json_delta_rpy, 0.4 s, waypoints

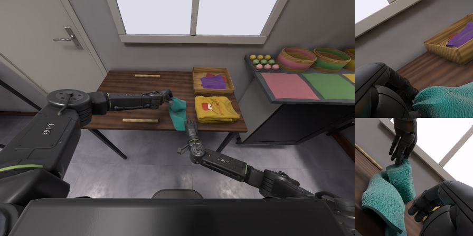R 492 -55 784, 64 8 -77, 76 9 64, 40, tips 13 11 104, 18 64 105, 3 63 106, -11 63 102, -23 65 92. L 661 42 851, 28 -29 -92, -94 12 -32, 7, tips 14 -29 104, 18 -50 107, 3 -47 105, -11 -41 103, -23 -42 92. Base. Head 0 54. Camera 127 0 1383, 59 0 -81, 0 -100 0

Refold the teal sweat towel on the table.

{"right": {"position": {"x": -2.7, "y": 0.2, "z": 4.6}, "rotation": {"roll": 0.1, "pitch": 0.0, "yaw": 0.0}, "grip": 0.45, "thumb": {"thumb_x": 0.0, "thumb_y": 3.7, "thumb_z": 0.2}, "index": {"index_x": 0.2, "index_y": -0.4, "index_z": 0.1}, "middle": {"middle_x": 0.2, "middle_y": 0.8, "middle_z": 0.1}, "ring": {"ring_x": 0.2, "ring_y": 1.2, "ring_z": -0.4}, "little": {"little_x": 0.1, "little_y": -0.1, "little_z": 0.0}}, "left": {"position": {"x": -0.1, "y": 0.1, "z": 0.2}, "rotation": {"roll": 0.0, "pitch": -0.1, "yaw": 0.0}, "grip": 0.00, "thumb": {"thumb_x": 1.5, "thumb_y": -21.4, "thumb_z": -8.8}, "index": {"index_x": -1.0, "index_y": 16.1, "index_z": -6.5}, "middle": {"middle_x": 0.4, "middle_y": 5.4, "middle_z": -2.5}, "little": {"little_x": -0.1, "little_y": 0.1, "little_z": 0.0}}, "head": {"pan": 0.2, "tilt": 0.0}}
